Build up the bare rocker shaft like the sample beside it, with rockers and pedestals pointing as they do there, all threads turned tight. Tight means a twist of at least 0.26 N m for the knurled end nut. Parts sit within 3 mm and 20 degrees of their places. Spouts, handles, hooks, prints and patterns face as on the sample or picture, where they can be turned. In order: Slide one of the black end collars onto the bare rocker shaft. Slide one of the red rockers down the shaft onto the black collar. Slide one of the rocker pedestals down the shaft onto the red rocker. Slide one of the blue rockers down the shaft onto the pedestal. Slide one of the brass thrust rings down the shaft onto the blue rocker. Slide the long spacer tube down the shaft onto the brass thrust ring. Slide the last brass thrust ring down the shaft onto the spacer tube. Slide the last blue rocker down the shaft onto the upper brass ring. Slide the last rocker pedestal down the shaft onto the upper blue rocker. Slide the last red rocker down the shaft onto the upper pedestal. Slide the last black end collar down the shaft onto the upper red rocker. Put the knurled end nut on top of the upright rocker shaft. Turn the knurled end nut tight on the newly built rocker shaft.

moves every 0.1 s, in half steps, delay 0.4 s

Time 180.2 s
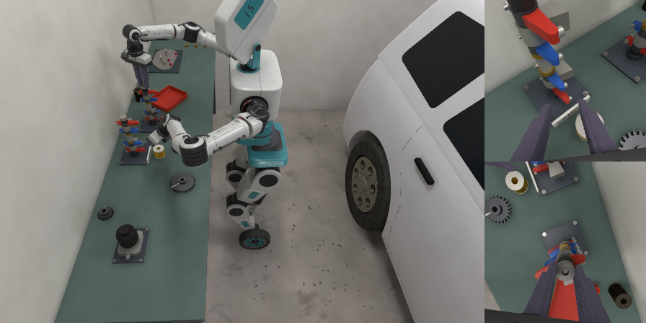C548 R384720570500600500421500562028e440670616 L395756506443577530546500589043e464680421

R497500497501606502500
R497500497501604502500e506488500
R497500500501604502500
R497500500501604502500
R497500500501604502500
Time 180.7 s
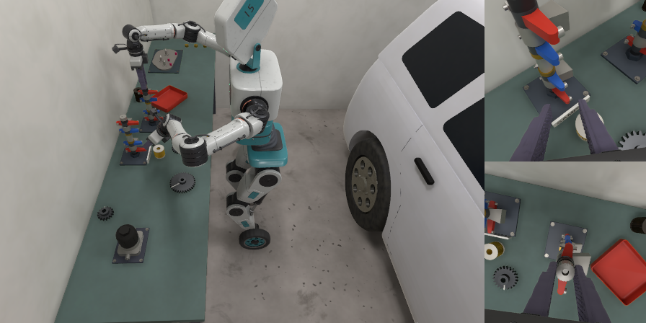C548 R384720570501600500510500599028e440669616 L395756506443577530546500589043e464680421

R497500500501604502500
R497500500501604502500
R497500500500604500500
R497500500500604500500
R498500501502606499500
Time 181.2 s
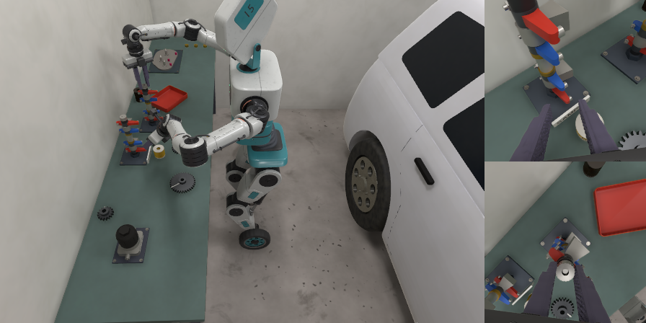C548 R384720570500600499589500546028e441667616 L395756506443577530546500589043e464680421

R498500501502606499500
R500500500502580499500
R500500500500538500500
hold
hold
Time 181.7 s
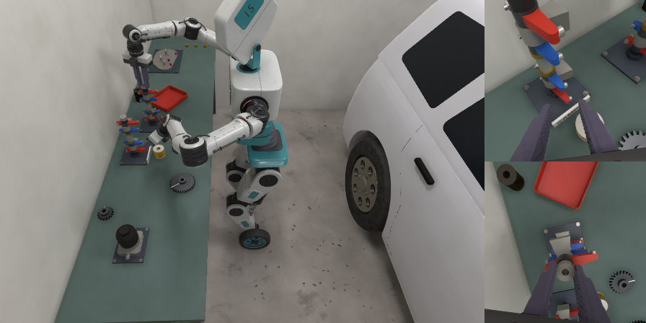C548 R383720570500600500586500450028e442665616 L395756506443577530546500589043e464680421

R500500500502500499511
hold
hold
hold
hold
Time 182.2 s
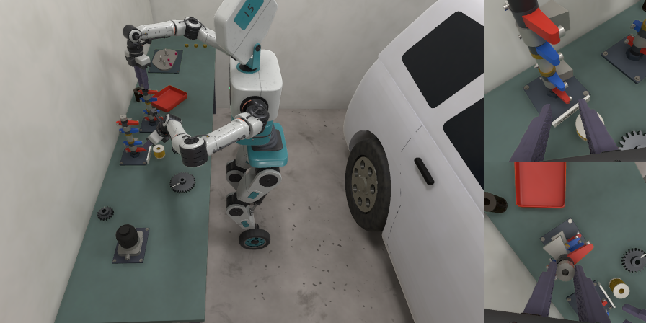C548 R383720570500600500577500436028e442665616 L395756506443577530546500589043e464680421

hold
R500500500500492500500
R500500500500456500500
R500500500500416500500
R500502500500398500500
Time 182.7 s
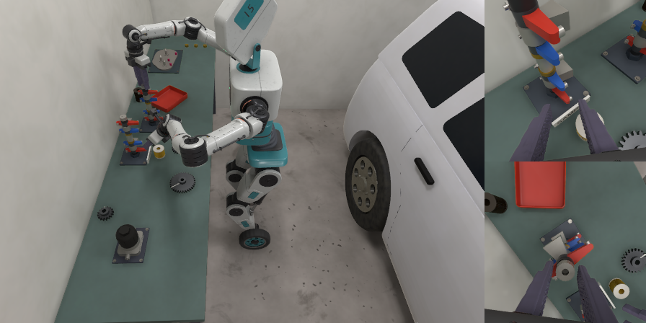C548 R383720570500600500577500436039e442665616 L395756506443577530546500589043e464680421

R500500500500396500500
R500500500500396500500
R500500500500396500500
R500500500500396500500
R500500500500396500500
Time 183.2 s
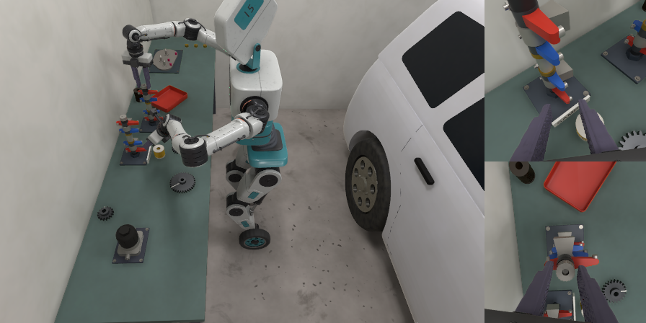C548 R383720570500600500600500504039e441667616 L395756506443577530546500589043e464680421

R500500500500396500500
R500500500500396500500
R500500500500394500500
R500500500500394500500
R500500500500396500500e501498502
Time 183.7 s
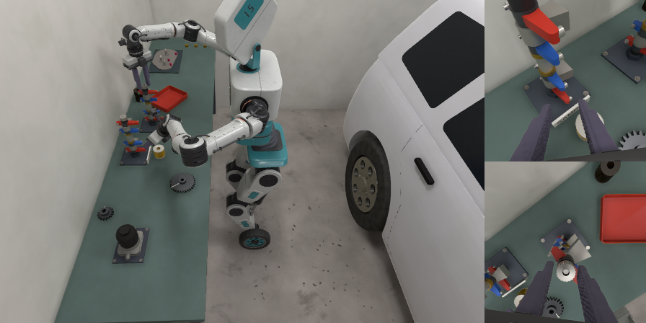C548 R383720570500600500551500586039e440668616 L395756506443577530546500589043e464680421

R500500500500396500500
R500500500500396500500
R500502500500396500500
R500500500500396500500
R500498500500396500500
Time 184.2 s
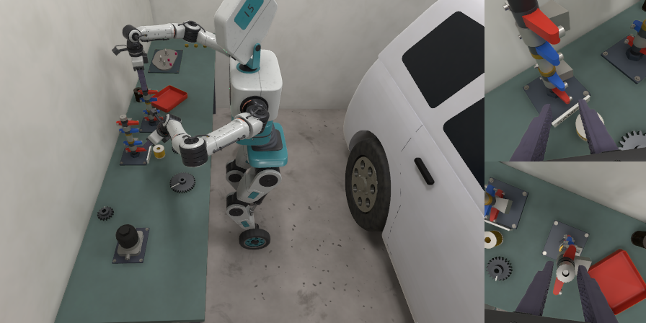C548 R383720570500600500455500589039e440669616 L395756506443577530546500589043e464680421

R500500500500396500500
R500500500500396500500
R500500500500396500500
R500500500500396500500
R500500500502396499500
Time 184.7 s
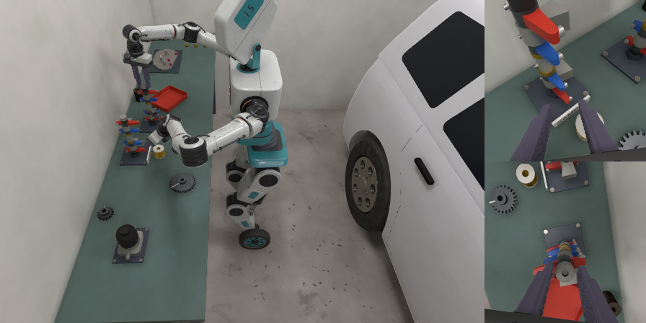C548 R383720570500600500401500510039e440671616 L395756506443577530546500589043e464680421

R498500501502396499500
R500500500500394500500
R500500500500394500500
R501500502500396500500
R500500500500396500500
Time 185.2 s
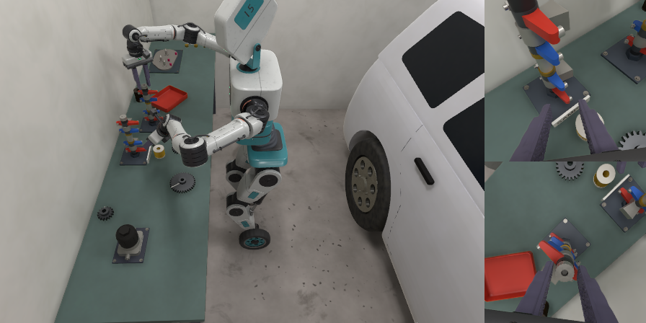C548 R383720570500600500437500422039e440672616 L395756506443577530546500589043e464680421

R500500500500396500500
R500500500500404500500
R500500500500440500500
hold
hold
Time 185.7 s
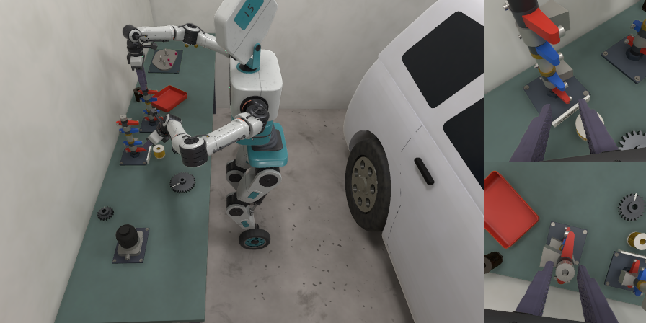C548 R383720570500600500532500405039e439673616 L395756506443577530546500589043e464680421

R500500500500500500461
hold
hold
hold
hold
hold
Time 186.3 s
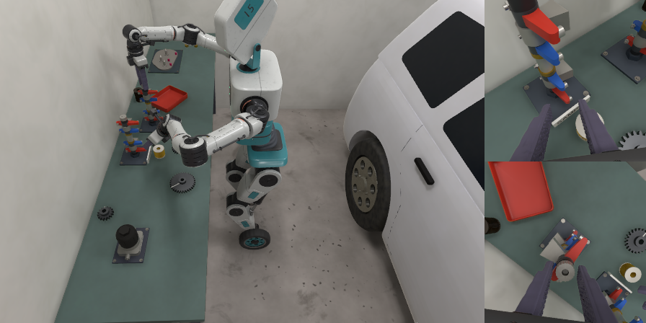C548 R383720570500600500556500417039e439673616 L395756506443577530546500589043e464680421

R500500500500508500500
R500500500500544500500
R500502500500584500500
R500502500500600500500
R500502500500604500500
R500502500500604500500e502488499
